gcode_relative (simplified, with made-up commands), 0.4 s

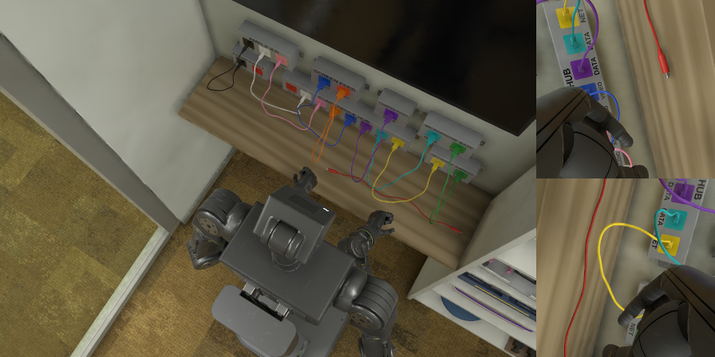R 376 -162 972, 43 -70 -57, 85 53 -1, 12, tips 13 22 104, 13 56 105, 5 37 63, -8 34 56, -18 33 50. L 378 172 968, 44 69 -58, -84 54 0, 11, tips 12 -23 104, 12 -56 105, 5 -37 62, -8 -34 55, -18 -33 50. Base. Camera -97 -127 2504, 25 24 -94, 53 -85 -7

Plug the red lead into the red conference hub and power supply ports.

T1 G91 G1 X-2.1 Y-4.4 Z0.0 A0.2 B-0.1 C0.0 S12.2
T2 G91 G1 X-2.1 Y-4.4 Z1.6 A0.2 B-0.1 C0.0 S11.3
M100 (base) -39.9 -91.0 -0.2
